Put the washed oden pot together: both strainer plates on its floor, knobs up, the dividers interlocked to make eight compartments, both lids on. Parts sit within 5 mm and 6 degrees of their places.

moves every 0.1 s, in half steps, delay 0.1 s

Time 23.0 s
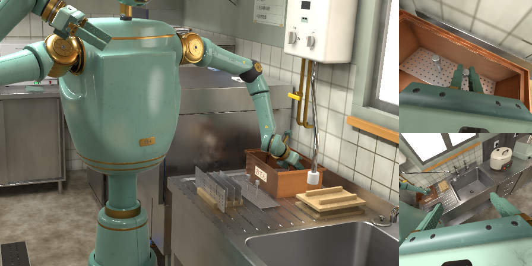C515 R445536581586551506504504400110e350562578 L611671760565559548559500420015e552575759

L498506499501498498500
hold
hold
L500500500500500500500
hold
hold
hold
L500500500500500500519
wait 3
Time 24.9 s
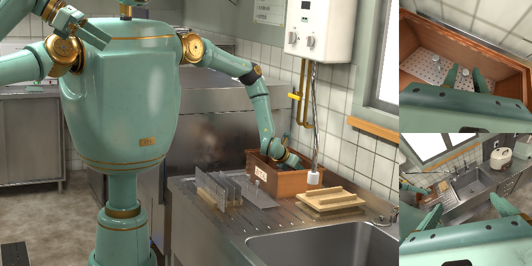C515 R445536581586551506504504400110e350562578 L611672760566556549560500420034e552577758

L498448499
L491436492496502502500
L480436482497502505512
L463448467495504509500
L445464452492508514500
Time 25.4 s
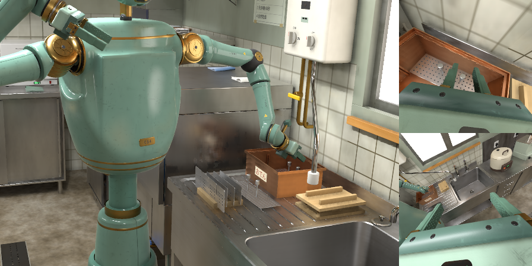C515 R445536581586551506504504400110e350562578 L609658758566558548559500419046e553564762

L431480439490508517500
L422490432489510519500
L419498428489510519500
L419504428489510519500
L417512427488510521500
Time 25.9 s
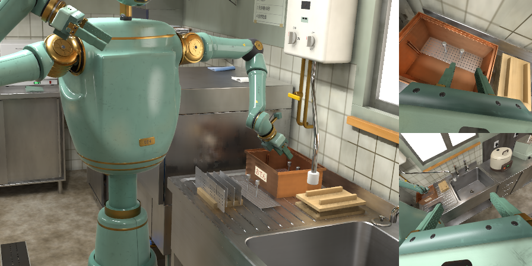C515 R445536581586551506504504400110e350562578 L590653741559572537552501414046e553556764

L417514427488510521500
L423518433489510519500
L433518440490508517500
L449516457493506512500
L469510473496504507500
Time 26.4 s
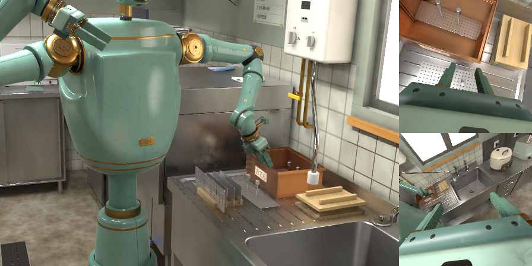C515 R445536581586551506504504400110e350562578 L570657723548584524544500410046e553562762

L485506487497502505500
L492502493
hold
L498500499
hold
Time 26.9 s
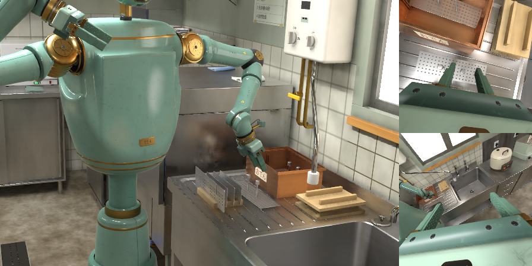C515 R445536581586551506504504400110e350562578 L565659719545587521542500409046e553565761

hold
hold
L500506500
L499516502
L497532501
L496542500500502500500
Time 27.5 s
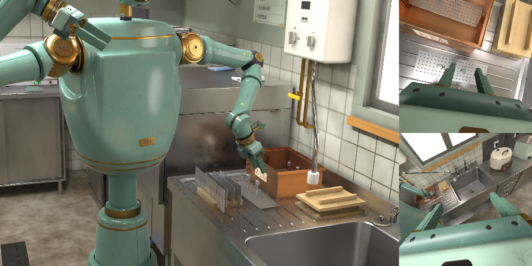C515 R445536581586551506504504400110e350562578 L565661719545587521542500409046e553567761

L497546501
L498546499
L498540499
L499532502
L500520500
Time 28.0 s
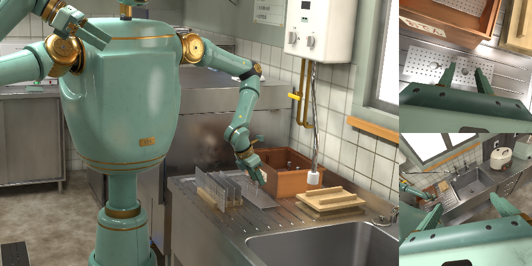C515 R445536581586551506504504400110e350562578 L565673719546587521541500409046e552576758

L498512499
hold
hold
L500498500500500500460
L500498500500500500460
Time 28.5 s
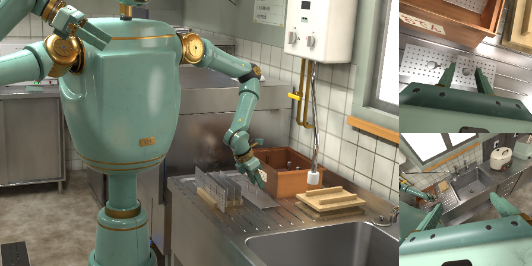C515 R445536581586551506504504400110e350562578 L564676719545587521541500409043e551578758

L500500500500500500472
L500500500
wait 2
L500490500
L500476500
L502456501
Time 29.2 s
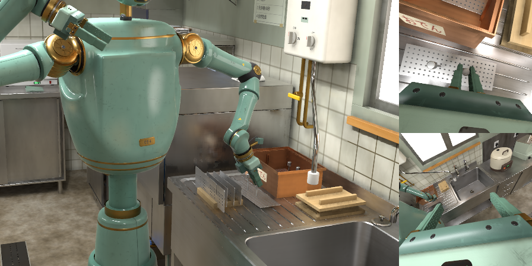C515 R445536581586551506504504400110e350562578 L564674718545587521541500409015e552578758

L500438500
L499424502
L501418503
L506420506
L512426511
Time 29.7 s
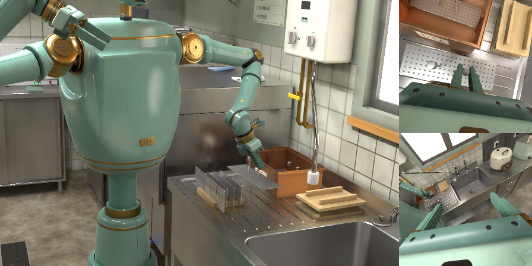C515 R445536581586551506504504400110e350562578 L564656719545587520541500409015e553565761

L524442526499500497500
L538456543498502496500
L553472560497502494500
L561482570497502494500e477428517
L561486567499504495500
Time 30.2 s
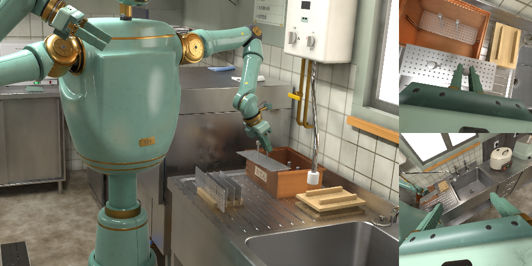C515 R445536581586551506504505400110e350562578 L574643729549585518540496409015e551543765

L554488559499504495500
L535494543
L520496525499502497500
L509498512
L504498505
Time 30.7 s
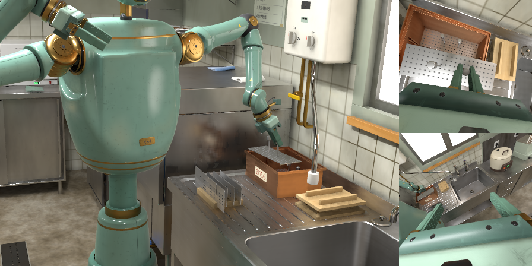C515 R445536581586551506504504400110e350562578 L585641741552584515537493407015e547533767

L502498501
L502498501
hold
hold
hold
L502502508500502500500
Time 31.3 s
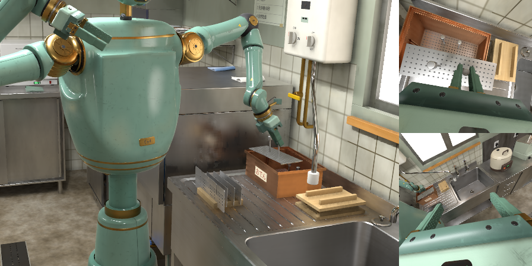C515 R445536581586551506504504400110e350562578 L585641742552584515537493408015e547532767

L508504518
L510506527501502498500
L510508531501502494500
L503508523498500487500
L494506510496498484500
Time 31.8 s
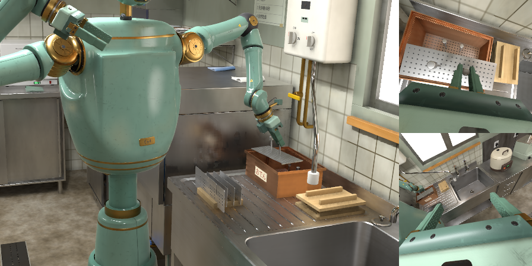C515 R445536581586551506504504400110e350562578 L588643747554583514535493407015e547532768

L486506504495498481500
L483508502498498480500
L482512503497498482500
L480516507497498485500
L484520512496498491500
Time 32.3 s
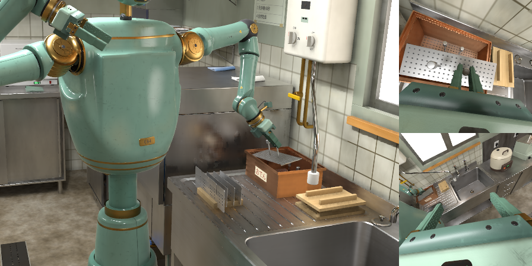C515 R445536581586551506504505400110e350562578 L584646749568573512535483408015e547539769

L489524512493500496500
L494530510
L498536508498500503500
L502538501501500505500
L502540497506500506500
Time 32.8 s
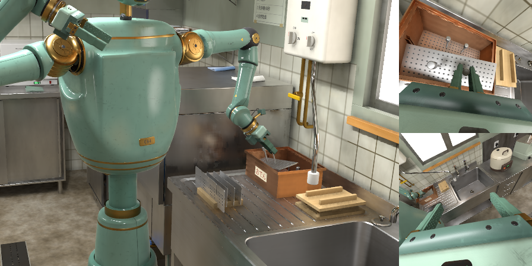C515 R445536581586551506504504400110e350562578 L582653751570570509534478409015e549546768

L503538495509500508500
L504536493510502510500
L507534492510502515500
L508532493509502517500
L509530496508502518500
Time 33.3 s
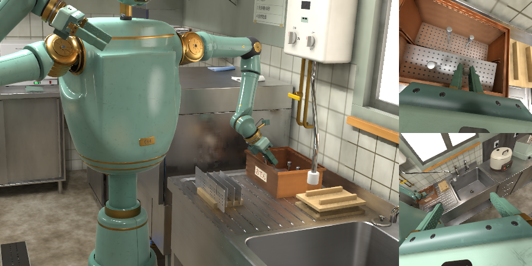C515 R445536581586551506504504400110e350562578 L583664750564576514535488407015e551555766

L508528498507502520500
L505522499504500516500
L505518499502500513500
L505516499501500510500
L503514499502500508500
